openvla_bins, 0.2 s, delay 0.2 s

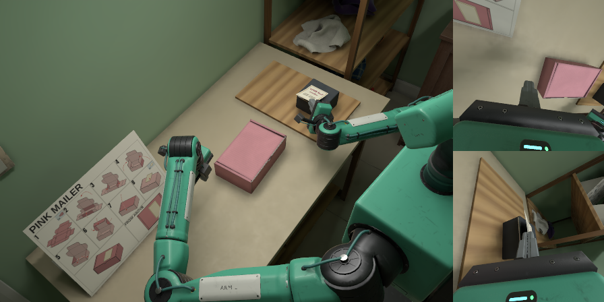R 308 -173 1519, -9 -61 79, 18 -79 -58, 0. L -70 80 1312, 21 41 89, 51 -82 26, 0. Base. Camera 1253, -6 -60 -80

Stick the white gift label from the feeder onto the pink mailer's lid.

113 130 124 129 109 105 0 128 128 128 128 128 128 0 128 128 128
